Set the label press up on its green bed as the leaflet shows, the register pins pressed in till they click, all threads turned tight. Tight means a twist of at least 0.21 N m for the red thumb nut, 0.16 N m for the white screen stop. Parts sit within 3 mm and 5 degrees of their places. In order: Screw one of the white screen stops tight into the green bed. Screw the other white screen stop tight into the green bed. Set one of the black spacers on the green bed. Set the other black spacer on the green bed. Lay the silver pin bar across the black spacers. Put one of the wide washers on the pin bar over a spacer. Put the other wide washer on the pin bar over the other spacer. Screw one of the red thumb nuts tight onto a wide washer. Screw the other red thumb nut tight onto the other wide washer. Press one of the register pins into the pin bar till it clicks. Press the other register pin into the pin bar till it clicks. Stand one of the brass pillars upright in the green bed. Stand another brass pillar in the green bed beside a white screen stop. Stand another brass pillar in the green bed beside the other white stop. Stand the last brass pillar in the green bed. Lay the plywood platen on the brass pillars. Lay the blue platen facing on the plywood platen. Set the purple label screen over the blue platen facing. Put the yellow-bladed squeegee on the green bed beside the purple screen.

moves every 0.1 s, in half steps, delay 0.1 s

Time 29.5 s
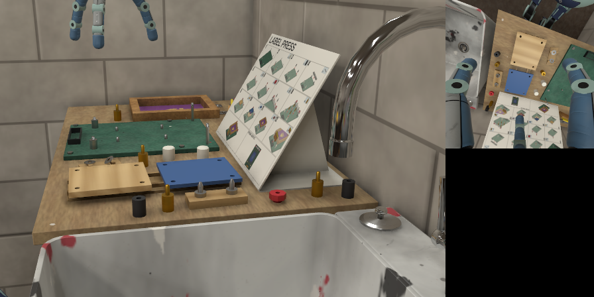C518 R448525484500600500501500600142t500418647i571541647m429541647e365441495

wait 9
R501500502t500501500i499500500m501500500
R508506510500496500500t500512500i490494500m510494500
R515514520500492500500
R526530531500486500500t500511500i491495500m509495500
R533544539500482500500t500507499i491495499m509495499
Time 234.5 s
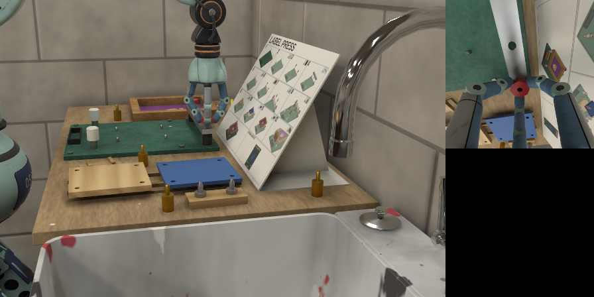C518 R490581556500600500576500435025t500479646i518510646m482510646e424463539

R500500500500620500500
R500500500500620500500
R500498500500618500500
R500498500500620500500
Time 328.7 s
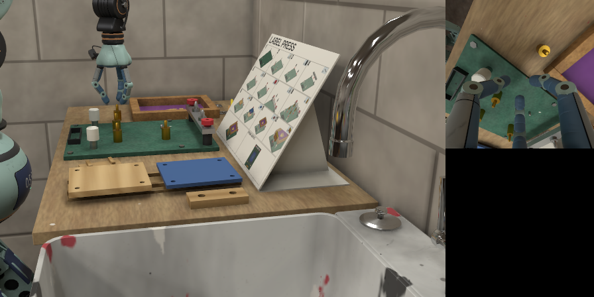C518 R423580613499600498593501537036t500474647i523513646m478513647e398454561

R487512572
R491516548
R497510522
R500504506502500499500
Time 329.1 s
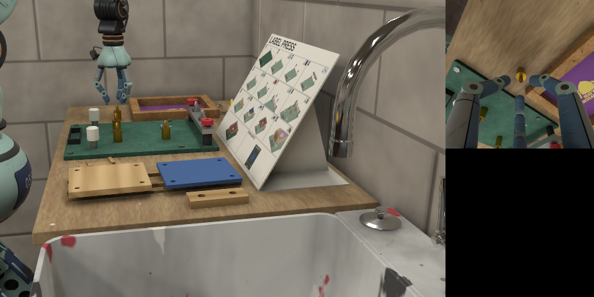C518 R421583625499600499593501537036t500474647i523513646m478513647e398458568

hold
R500500500
R500502500
R500512500
R501526497
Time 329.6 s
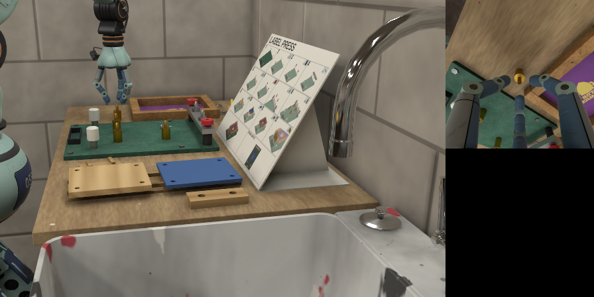C518 R421583625500600500593500537036t500474647i523513646m478513647e399458569

R501536497
R500538500
R500534500
R500528500
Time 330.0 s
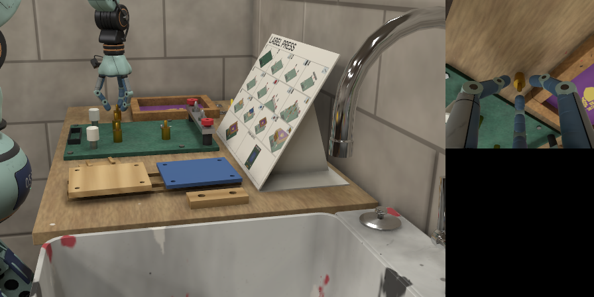C518 R421591624500600500593500537036t500474647i523513646m478513647e401462573

R499516498
hold
hold
hold
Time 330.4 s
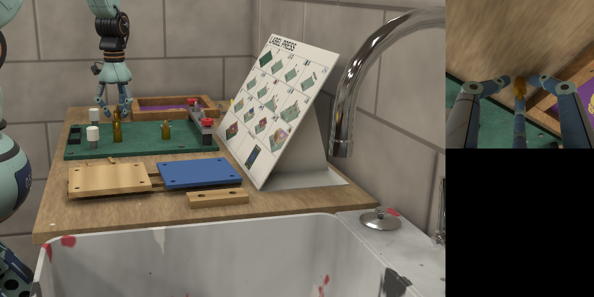C518 R421593624500600500593500537036t500474647i523513646m478513647e402463574

Rt500505500i497498500m504497500
hold
Rt500505500m505497500
Rt500505500i497498501m505498500
Rt500505500i497498501m505498500
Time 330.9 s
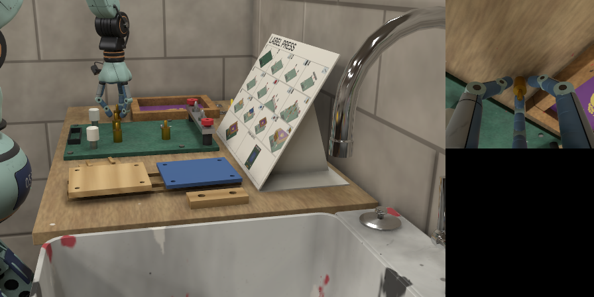C518 R421593624500600500593500537028t500479647i520512646m481511647e402463574

Rt500505500i496498500m505497500
Rt500505500i495497500m505497500
Rt500500499i495497500m500499500
Rt500501499i499499499m502499499
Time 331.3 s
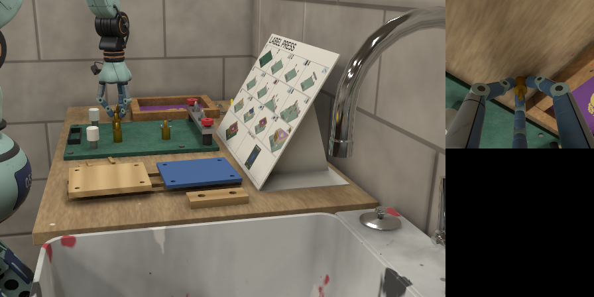C518 R421593624500600500593500537019t500484647i517510647m485509648e402463574

Rt500506497i494497496m507496496
Rt500510496i491495494m512493493
Rm512493494
R500488500t500508497
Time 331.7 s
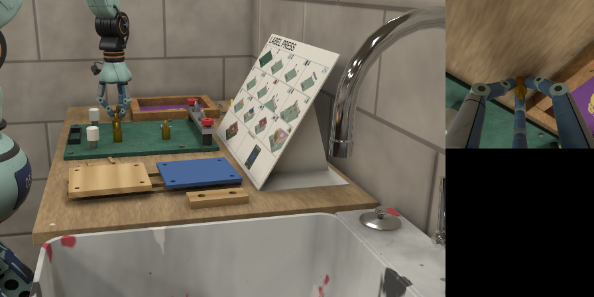C518 R421593624500600500593500537017t500485646i516509646m486508647e402463574

R504468499i491495496
R516456486
R536452464
R559462445t500509496i489494495m512492494
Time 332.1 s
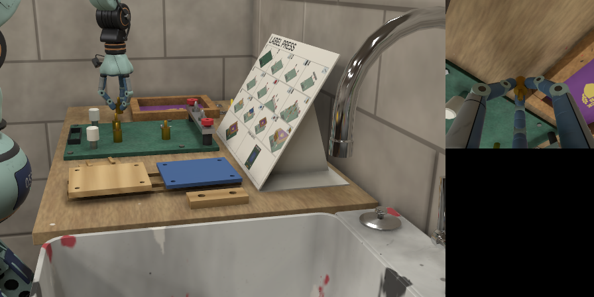C518 R425585621500600500593500537017t500485647i516509646m486508647e401459567

R577478430t500510495i488493494m513492493
R583492422t500511495i487492493m515491492
R586498419
R583500422
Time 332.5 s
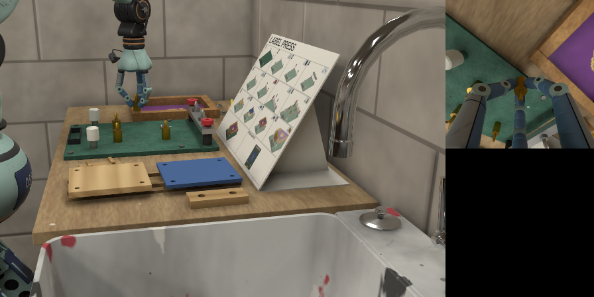C518 R440582607499600501593500537016t500485646i516509646m487508647e404457560

R578502426m514491492
R564508441
R542516462
R521516480
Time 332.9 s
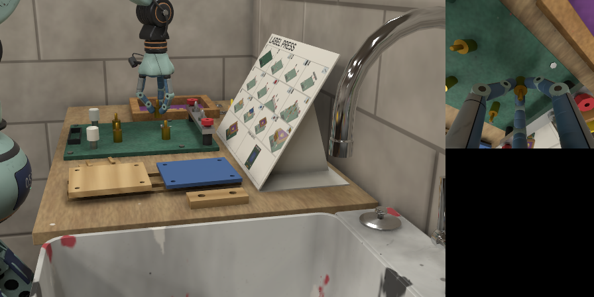C518 R457584592499600501593501537016t500485646i516508646m487508647e412458554

R508508493
hold
hold
hold
R498504501498500501500i486494493
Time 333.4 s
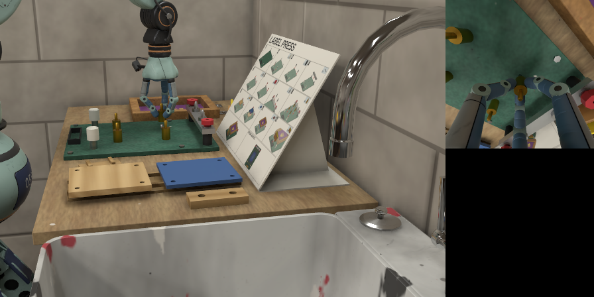C518 R458585591500600500593500537016t500485646i516508646m487508647e413459554

R498508501496500501500
R500510500496500501500
R500508500
R500506500
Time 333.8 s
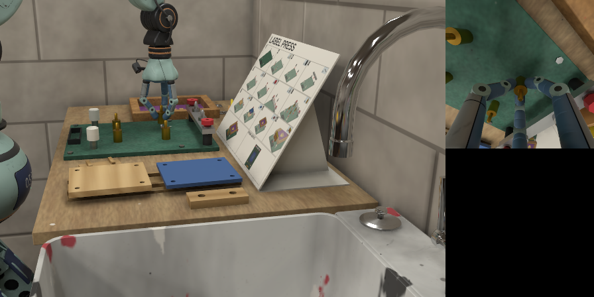C518 R458587591499600498593502537016t500485646i515509646m487508647e414460555

R500508500
R500516500
R500520500
R500512500
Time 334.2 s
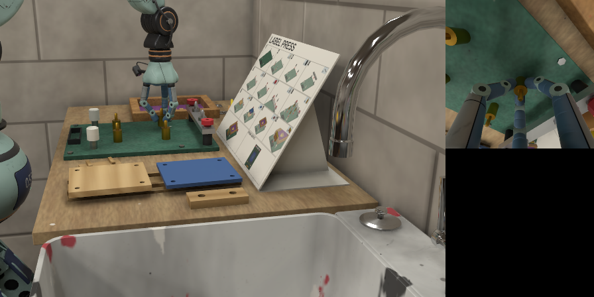C518 R458589591499600498593502537016t500485646i515509646m487508647e415461556

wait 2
Rt500508496i490494495m511493494
Rt500503499i497498499m504497498
R500498500t500499500i501501500m499501500
R500496500t500497500i503502500m497502500
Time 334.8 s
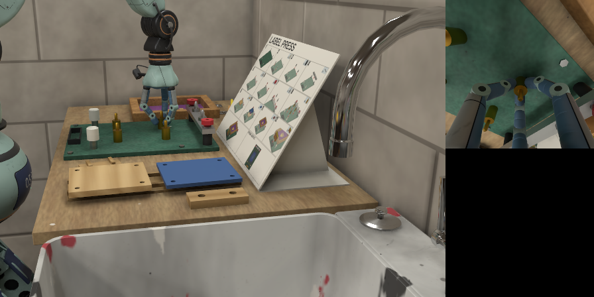C518 R458590591499600498593502537017t500485647i516509646m486508647e415462556

R500482500t500495500i504503500m496502500
R500464500t500490500i508505500m491505500
R499450498t500492500i505503500m493504500
R499446492i503501500m495502500
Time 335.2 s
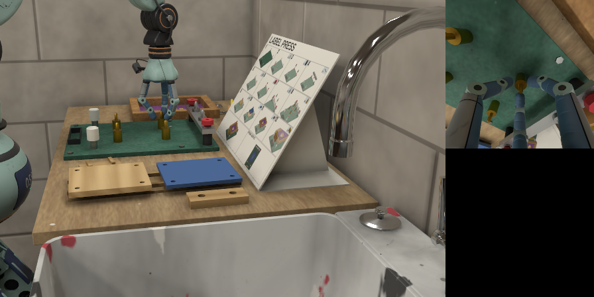C518 R457583591499600498593502537034t500475647i522513646m479513647e412458554

R492460465500502500500
R485478440
R488494443500502500500
R493506462
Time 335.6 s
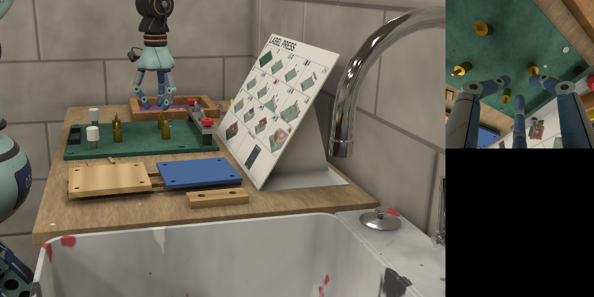C518 R455578581499600499593501536036t500474647i523513646m477513647e407453547

R496508482
hold
hold
hold
Rt500496502i503502502m497502501
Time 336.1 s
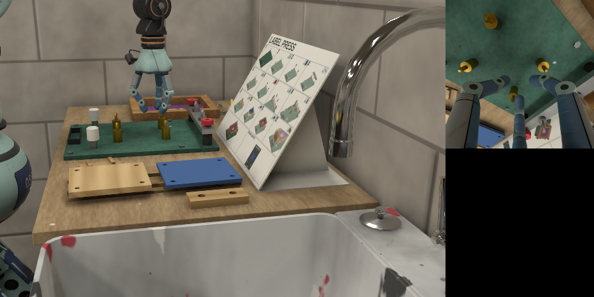C518 R455579579499600498593501536036t500474647i523513646m477513647e406453546

Rt500474504i522513504m478513503
Rt500445498i548528498m451529497
Rt500430484i563537484m438536485
Rt500443478i554531478m446531478
Rt500467481
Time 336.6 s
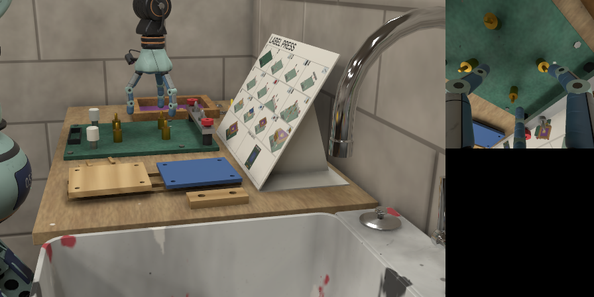C518 R455579579499600498593501536142t500413642i573542644m427542644e407453546

Rt500486490m485509489
hold
hold
R493498475500502500500t500515510i493496504m508496505
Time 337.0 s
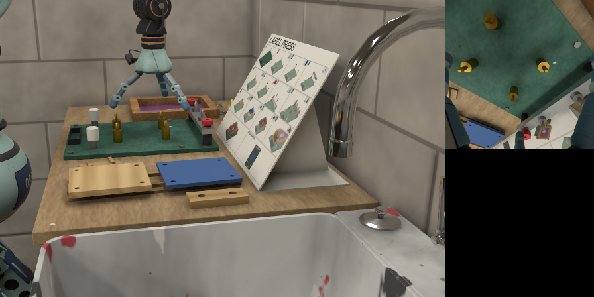C518 R455579579499600498593501536142t500391629i595555629m404556628e407453546

R487494445t500512509i489494508m512493509
R481500416500502500500i489494508
R476508394500504500500t500505504m509495506
R473512382500504500500t500504503
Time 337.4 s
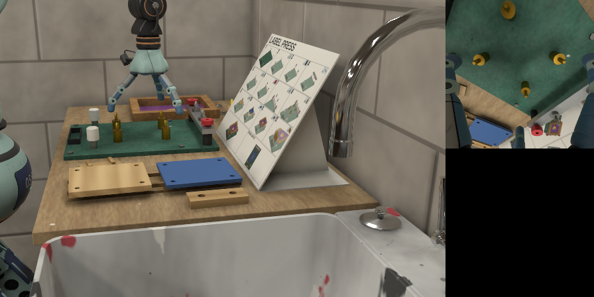C518 R452579565499600499594501534142t500403637i585549636m415549637e402449538

R473514380500504500500t500501500i496498502m506497503
R470514379500504500500t500505502i491495506m509494506
R470514379500504500500t500502501i497498502m502499501
R472516378498506501500t500506503i494496503m505497503
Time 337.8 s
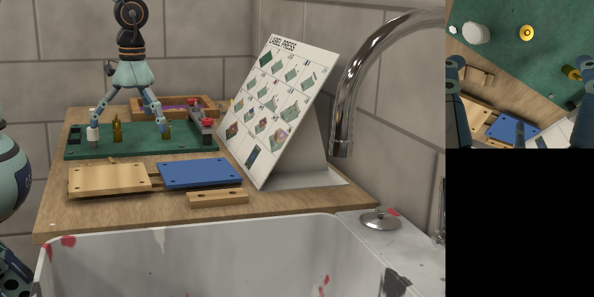C518 R446582539499600501595500531142t500407639i579546640m423545642e398447530

R472516378t500509504i490494504m509495504
R471514376498504501500t500498499i503501499m496502498
R473514380497504499500t500495498
R473516382497504499500
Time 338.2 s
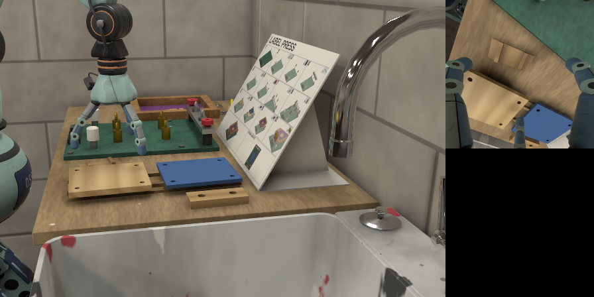C518 R440585512500600501596500528142t500412642i575543643m425543643e399447523

R474518390498504501500i503502498
R481518416498504501500
R486520443
R494514470
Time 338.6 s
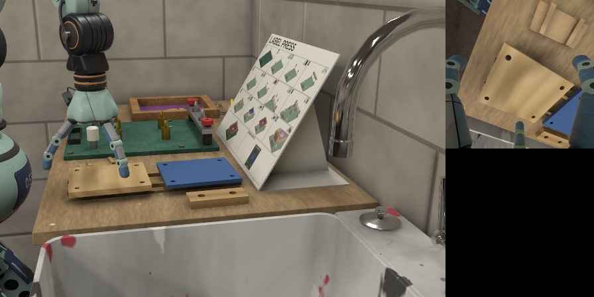C518 R436589492500600502597499525142t500407640i580546640m420546640e403450514

hold
R500500500
hold
R500502500
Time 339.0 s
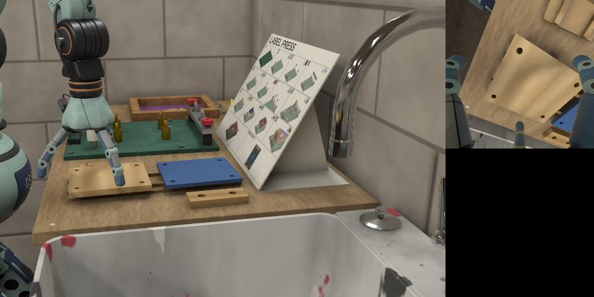C518 R435590489500600501597500525142t500407640i581546640m419546640e404450513

R500510500
R501520502
R501524502
R500520500
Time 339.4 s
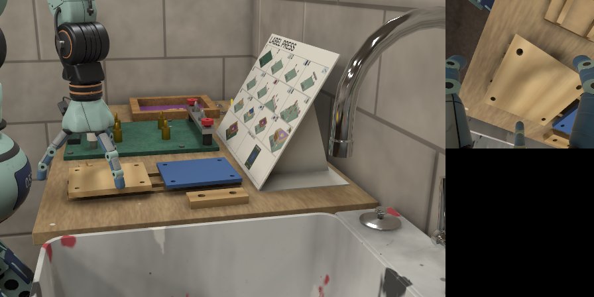C518 R435593489500600500597500525142t500407640i581546640m419546640e407452512

hold
R500502500
hold
hold
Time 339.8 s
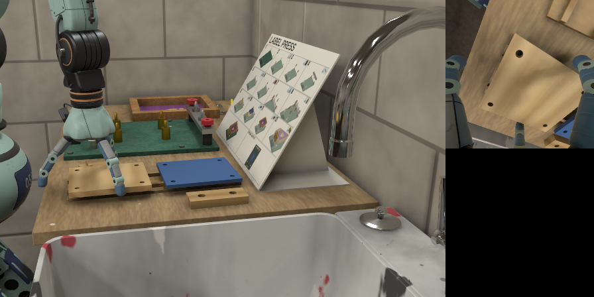C518 R435595489500600500597500525142t500407640i581546640m419546640e408452511

Rt500513507i491495507m510494507
Rt500514507
Ri490494506m511494506
Rt500506502i499499501m500501500
Ri499500500m500501499
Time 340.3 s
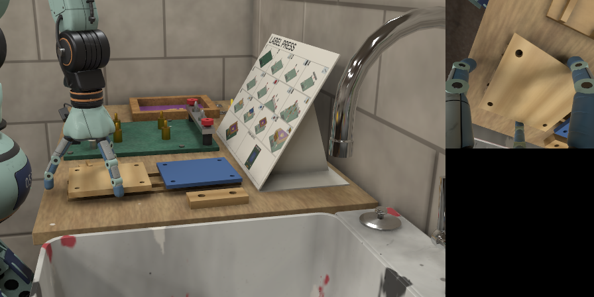C518 R435595489500600500597500525142t500419646i576543644m424543644e408452511

Rt500503500
Rt500504500
Rt500505500
Rt500509500m500501500
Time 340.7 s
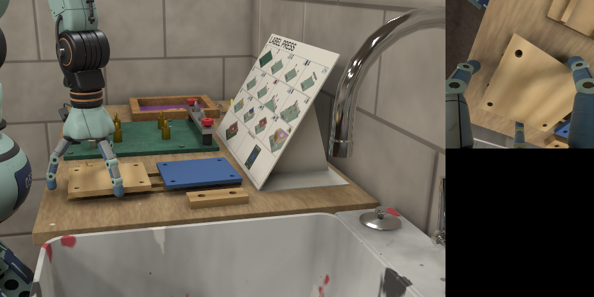C518 R435595489500600501597500525142t500425647i576543644m423544643e408452511

Rt500508500
Rt500506500
Rt500503500
Rt500503500
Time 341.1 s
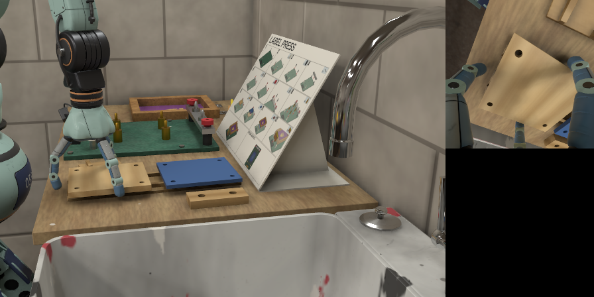C518 R435595489500600500597500525142t500434647i576543644m423545643e408452511

hold
Rt500502499
Rt500502500
Rt500502500
Rt500496500i497499501m502499501
Rt500497501i489494504m510494504
Rt500506502i478488507m521488507
Rt500518502i467482508m532482509
Rt500518501i466483508m533483508
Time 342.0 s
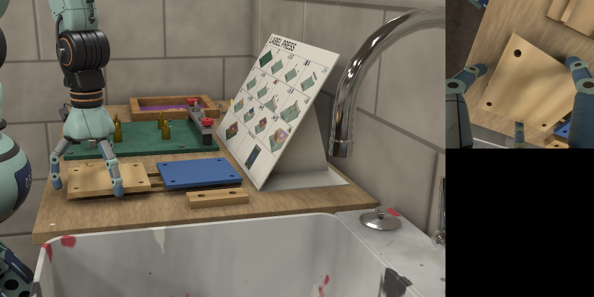C518 R435595489500600500597500525140t500436648i574540645m425541644e408452511

Rt500512500i466486507
Rm533487507
hold
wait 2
R498484501
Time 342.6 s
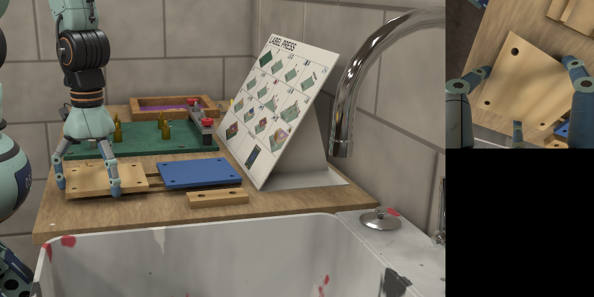C518 R435594489500600500597500525132t500443649i573536646m426537645e408452511

R499466503
R501450510i466488506m533488507
R504442522t500512500m533489507
R504448541500502500500i466489506
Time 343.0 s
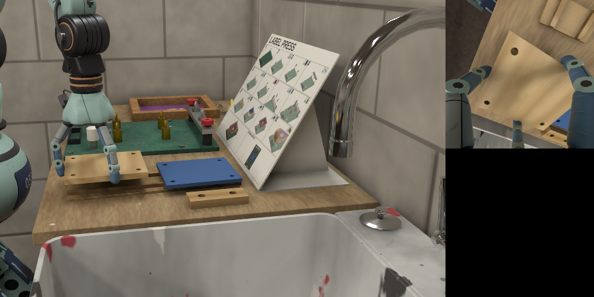C518 R435585492500600500597500525132t500442649i573536646m426537645e399447517

R503458563
R505474581
R507486591m534489507
R508494597500502500500
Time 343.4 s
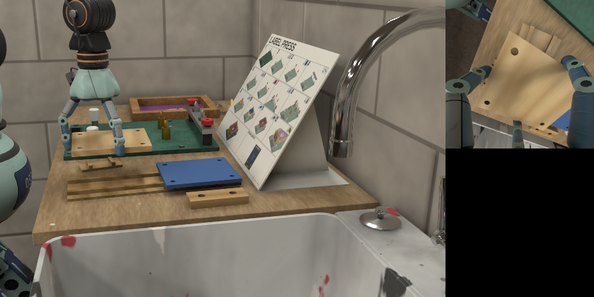C518 R436579506500600500597500524132t500442649i573536646m426537645e392444523

R507498597
R507498599502502499500
R507498599
R507498599
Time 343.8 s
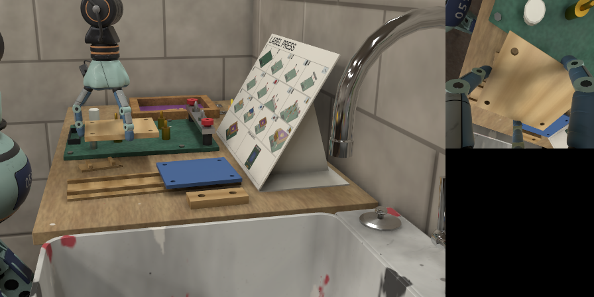C518 R437578529500600499597500523131t500443649i573536646m426537645e388444528

R507500599504502501500
R507500597m534490507
R507498597
R507498599502502499500
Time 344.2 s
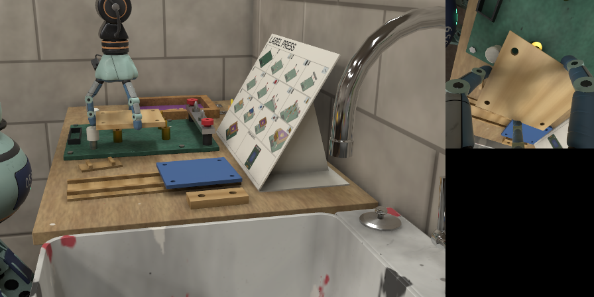C518 R439578551500600499598501522131t500443649i573536646m426537645e391445533

R507500597i466490506
R507502591
R505504581
R503510558
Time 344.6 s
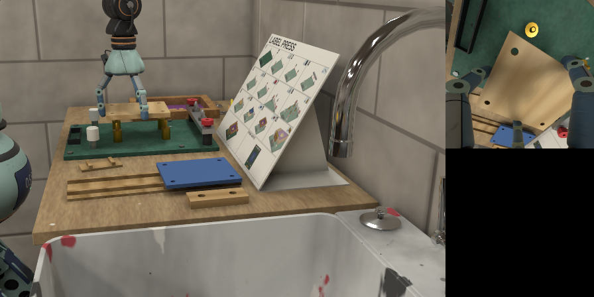C518 R440578570500600499598500521131t500443649i573536646m426537645e396447539

R502516537503502501500
R502512516
R502506506502500499500
hold
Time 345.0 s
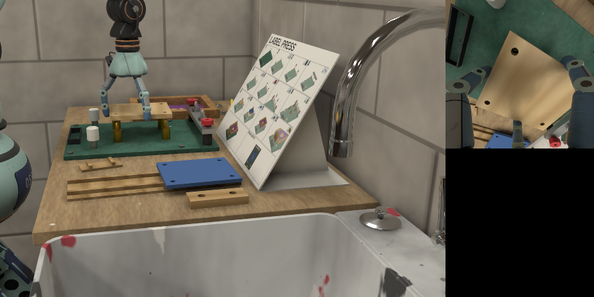C518 R440580575499600500598501520131t500443649i573536646m426537645e399449542

hold
R500502500502500499500
R497506499
R497508499i465490506m535490507
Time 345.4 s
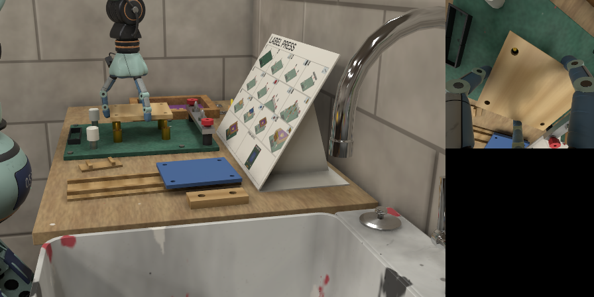C518 R440581575500600501598500520131t500443649i573536646m426537645e399449542

R500506500
R500506500
R500508500
R500514500i465491506
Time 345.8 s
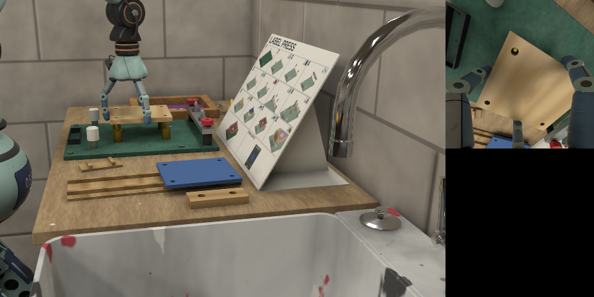C518 R440583575500600501598500520131t500443649i573536646m426537645e400449543

R500516500
R500518500m535491507
R500516500
R500510500
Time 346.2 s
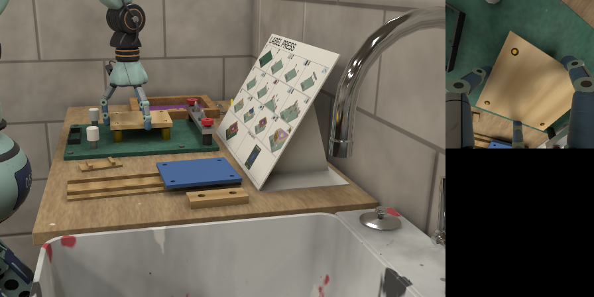C518 R440587575500600501598500520131t500443649i572536646m426537645e403451545

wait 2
Rt500508500i474492506m526493507
R500498500t500503500i491498503m509498503
R500496500t500499500i501501500m499500500
R499492498t500497501i503502500m498501500
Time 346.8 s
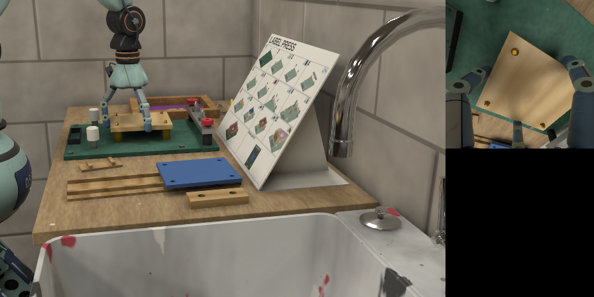C518 R440587575500600501598500520133t500443649i573537646m425538644e404451545

R502476495t500495501i503502499m496502499
R509462482t500473495i511510491m489510492
R523466450500498500500t500472493m494508494
R539478417t500477492i504507495m498506497
